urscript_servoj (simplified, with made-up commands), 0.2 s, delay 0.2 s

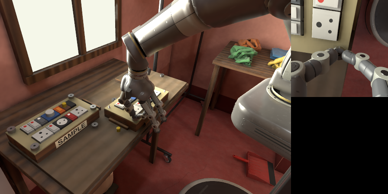R joints -93 56 -66 118 46 60 134, 437 287 97, 8 -7 -99, -92 -38 -5, 6, tips 0 -15 174, 30 102 172, 0 14 176, -30 102 172. Torso joints 768. Camera 4 662 566, 59 -57 -57, -66 -75 7
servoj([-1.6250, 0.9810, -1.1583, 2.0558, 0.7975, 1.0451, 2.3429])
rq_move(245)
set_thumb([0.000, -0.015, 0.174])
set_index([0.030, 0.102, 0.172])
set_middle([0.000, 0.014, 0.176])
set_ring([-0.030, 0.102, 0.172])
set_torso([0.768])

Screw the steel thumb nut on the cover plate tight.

servoj([-1.5782, 0.9261, -1.1090, 2.0521, 0.7711, 1.0186, 2.1776])
rq_move(211)
set_thumb([0.000, -0.027, 0.176])
set_index([0.030, 0.120, 0.161])
set_middle([0.000, 0.025, 0.178])
set_ring([-0.030, 0.120, 0.161])
